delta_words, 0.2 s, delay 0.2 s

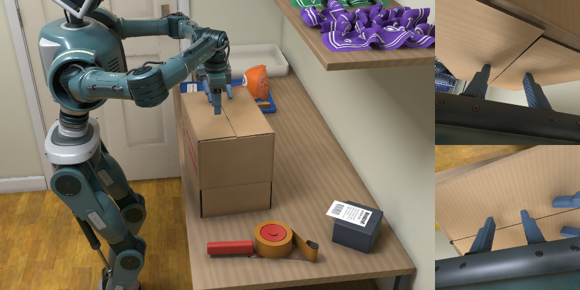R -14 712 1375, 1 100 1, -14 0 99, 44. L -2 729 1475, 26 72 -64, 93 0 37, 56. Base. Camera 1828, -1 53 85, 100 1 0

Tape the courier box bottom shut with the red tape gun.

R right 15 up 21 near 101 tipaway 1 cw 4 tipright 8 open 21 L right 1 down 14 tipaway 1 tipleft 1 close 1 B500500500
